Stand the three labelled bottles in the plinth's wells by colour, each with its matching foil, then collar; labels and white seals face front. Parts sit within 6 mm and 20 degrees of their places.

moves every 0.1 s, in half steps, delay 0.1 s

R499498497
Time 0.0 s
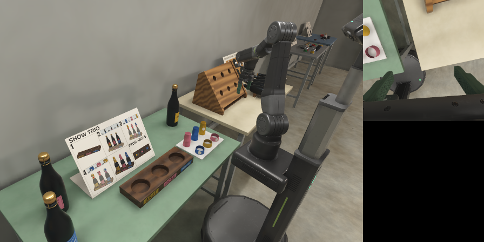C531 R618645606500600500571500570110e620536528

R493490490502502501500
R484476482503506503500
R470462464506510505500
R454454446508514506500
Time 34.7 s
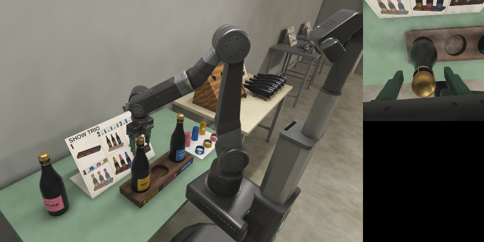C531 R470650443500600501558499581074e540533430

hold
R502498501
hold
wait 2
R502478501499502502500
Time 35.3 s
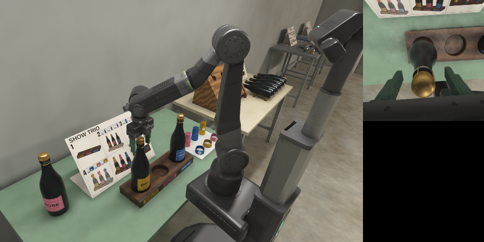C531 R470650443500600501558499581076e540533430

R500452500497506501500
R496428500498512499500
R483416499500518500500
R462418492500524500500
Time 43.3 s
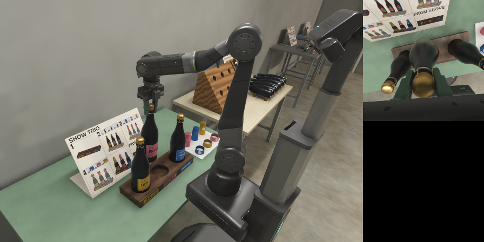C531 R476625474498600500571501571034e553531434

R564540485499486497500
R543530487498490499500
R526520492498494499500
R511506496500498500500
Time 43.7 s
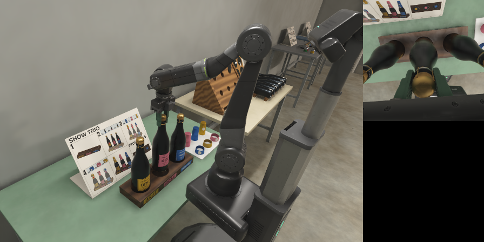C531 R490637472499600500562501578034e559531432

hold
hold
hold
hold
R500490500
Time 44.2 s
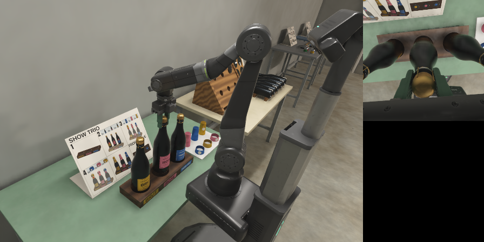C531 R491639471500600500562500579034e559531432

hold
hold
R501490498
hold
hold
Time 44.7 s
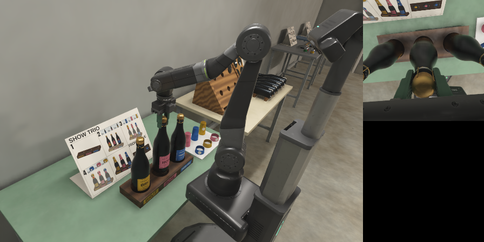C531 R491639471500600500562500579034e559531432

R503502499
R503514499
R503520499499500497500
R503520499
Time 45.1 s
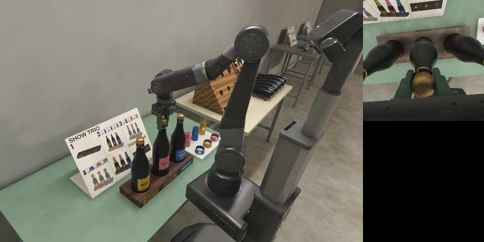C531 R491641471499600500562500579034e558531433

R503518499
R503516499
R503512499
R503506499
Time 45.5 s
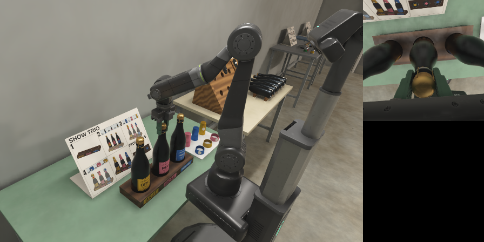C531 R491649471500600500562500579034e553531434

R503498499
hold
hold
R503504499500500500540
R503502499500500500540
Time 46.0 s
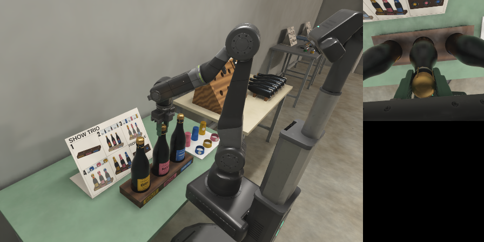C531 R491650471500600500562500579034e551531435

R502502501501500498540
R502502501501500498540
R502502501500500500535
hold
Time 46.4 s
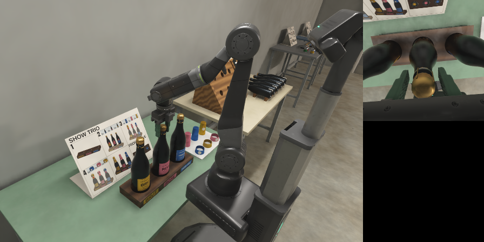C531 R491650471500600501562499579063e551531435

hold
hold
hold
hold
R502476501
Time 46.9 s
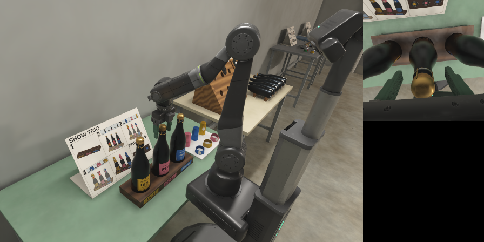C531 R491650471500600501562500579077e551531435

R502450501498498499500
R504424506498496499500
R507408514500494500500
R516404527500492500500
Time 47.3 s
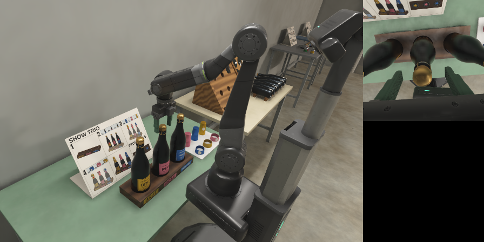C531 R491640472500600500561500580077e558531433

R524412539500490500500
R533436557500488500500
R540464571501488498500
R548494583501488498500
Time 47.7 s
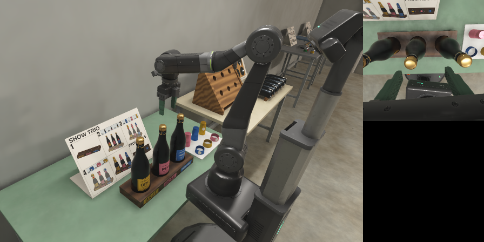C531 R496622480499600500554500584077e566531429

R553516590501488498500
R555530591500488500500
R553538590500488500500
R553542590501488498500
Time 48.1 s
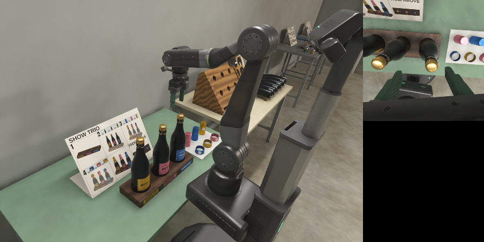C531 R507623499499600499547501589077e561531433

R554544588503490499500
R553548586503490499500
R552554583501488498500
R549562580501488498500
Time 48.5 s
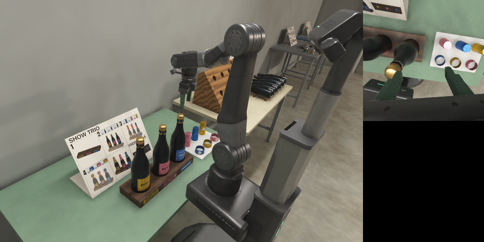C531 R518633519499600499539501592077e553532444

R548568577503488499500
R546572572503488499500
R545576569503488499500
R543578566503488499500
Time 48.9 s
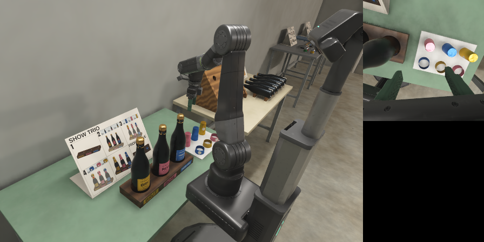C531 R527645534500600499531501595077e547536462

R540582562500488500500
R538588557500490500500
R535592553503490499500
R528592544503490499500
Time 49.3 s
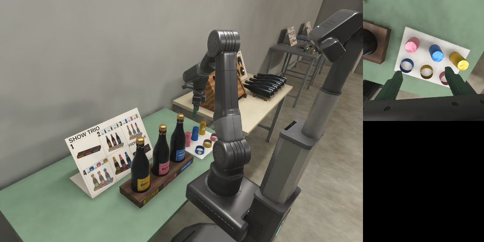C531 R536662548500600499523501597077e545545482

R522590534502492501500
R513574519502494501500
R506552507
R503526499
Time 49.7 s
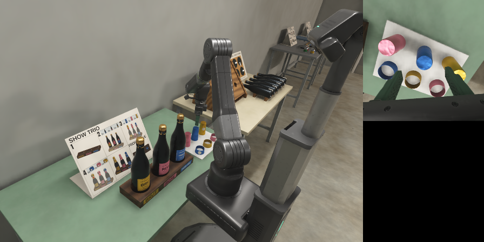C531 R542684558500600499516501599077e543556497

hold
hold
hold
hold
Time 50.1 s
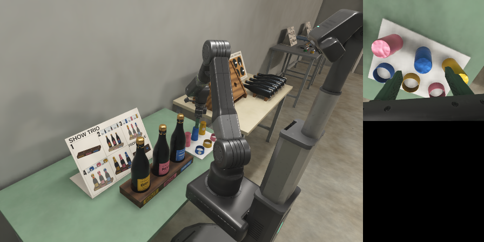C531 R542687558500600500516500599077e543557499

hold
R499498497
R497498497
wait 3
R499518497500500500486
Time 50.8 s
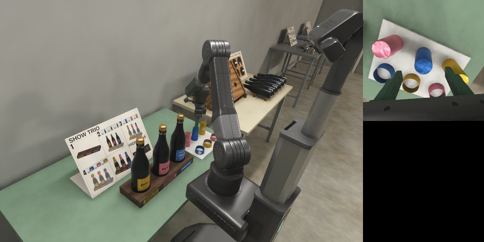C531 R542687558500600500516500599077e542557499

R499540497
R499556497
R501562498
R501550498
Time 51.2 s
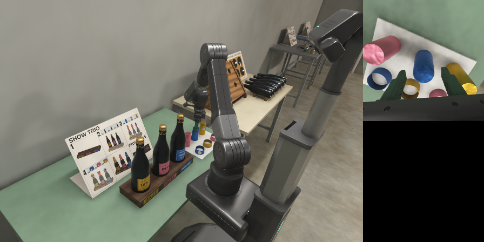C531 R542697558500600499516501599063e541562504

R501530498501500498460
R500512496503500499460
R499504497502500501460
R499502497500500500490
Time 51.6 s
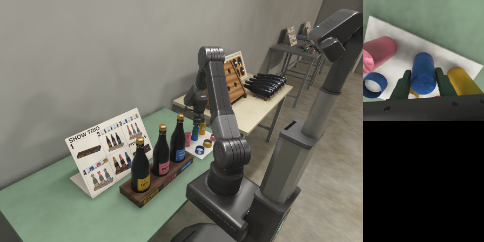C531 R542703558500600500515499599043e540566508

R501502498500500500490
R500502496500500500490
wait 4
R500490496
R500476496
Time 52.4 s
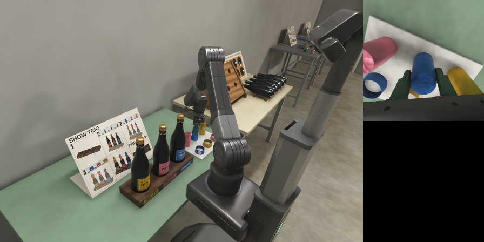C531 R542703558500600500515500599043e540566508

R501460498
R501454498
R501460498
R499470497
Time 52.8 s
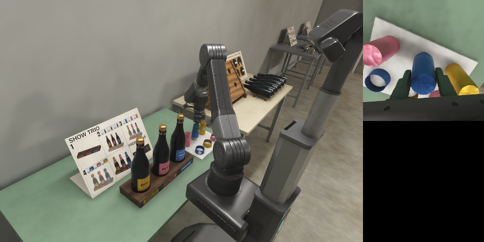C531 R542696558500600500515500599043e541562504

R499484497
hold
hold
R497478492500502500500
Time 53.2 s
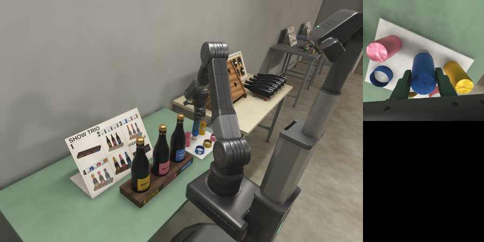C531 R542692558501600500515500599043e541560502

R492456483498504499500
R485432471498506499500
R480414462500508500500
R477404459500512500500
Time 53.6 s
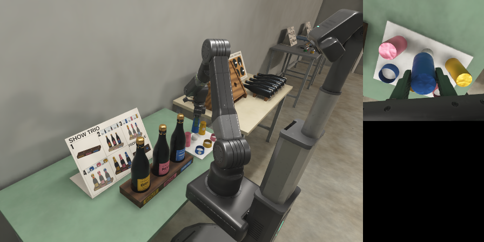C531 R541686556501600499517500598043e542554495

R476402456499512502500
R476404456499510502500
R477404454500510500500
R477404454498512499500
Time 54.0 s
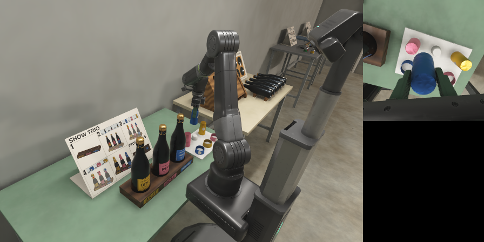C531 R535662546500600500526500596043e545543477

R475404453498512499500
R474406451500510500500
R475408449500510500500
R474408446497512501500
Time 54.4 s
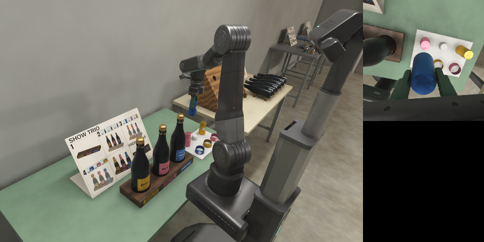C531 R530644537501600500534500594043e549535459

R472412446497512501500
R470416440500512500500
R467424432500512500500
R465442422499514502500
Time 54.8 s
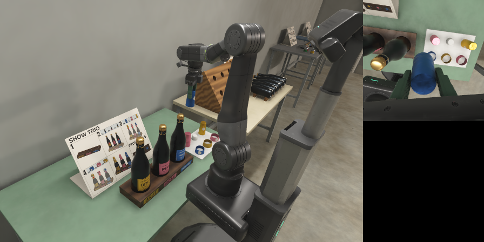C531 R524622523501600500543500590043e555531443

R462464419497514501500
R463494422498512499500
R466518430500510500500
R476534452499508502500
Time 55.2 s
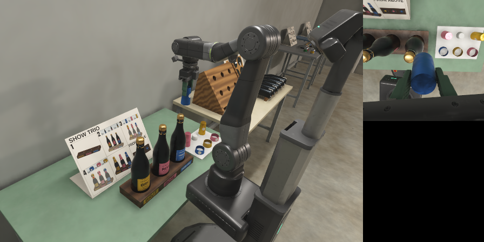C531 R517613508500600500551500586043e563530431

R487536474
R495524491497502501500
R499508497
hold
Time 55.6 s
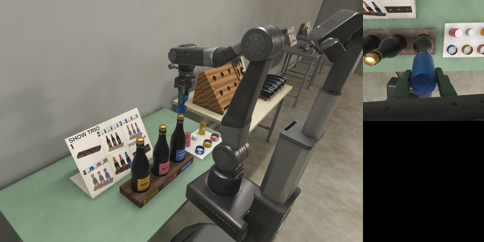C531 R513620499500600499555501583043e564531430

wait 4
R499500502
hold
hold
hold
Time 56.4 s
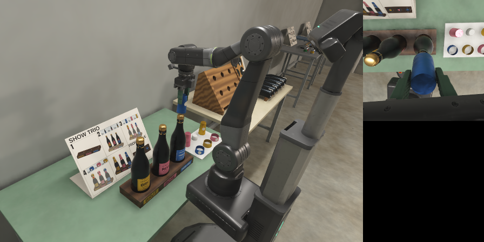C531 R512620499500600499555501583043e564531430

R501518498503502499500
R500538496
R497552497
R498560499
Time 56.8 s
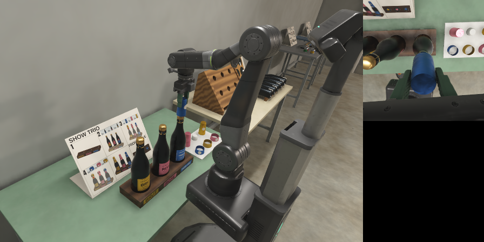C531 R512626499501600500556500583043e563531431

R500564500
R502562501
R500556500
R501548498
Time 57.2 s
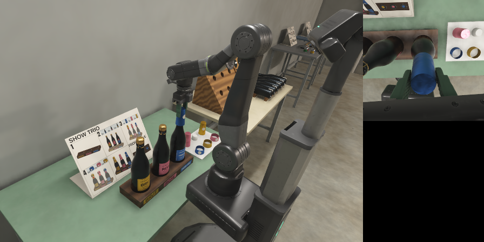C531 R512640499501600500556500583043e558531436

R501536498
R500522500
R500510500
hold
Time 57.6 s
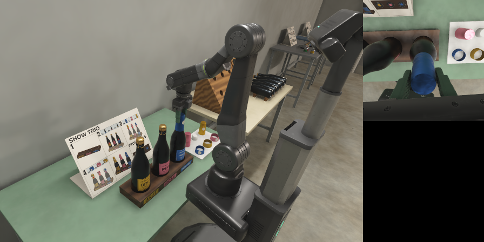C531 R512647499500600500556500583043e554531439

hold
R501500498500500500533
hold
hold
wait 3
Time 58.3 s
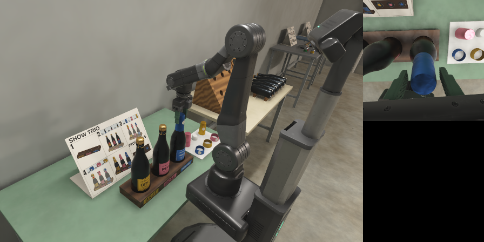C531 R512647499500600500556500583068e554531439

hold
R502476501500496500500
R503452503500492500500
R507430510499488502500
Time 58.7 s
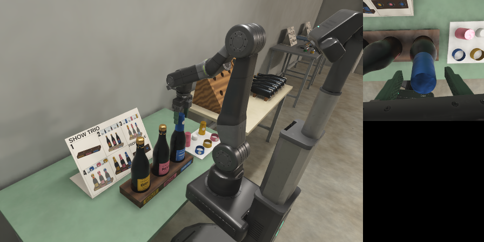C531 R512645499501600500555500584076e555531438

R511420518500484500500
R520436533500480500500
R528462550500476500500
R537494569500470500500
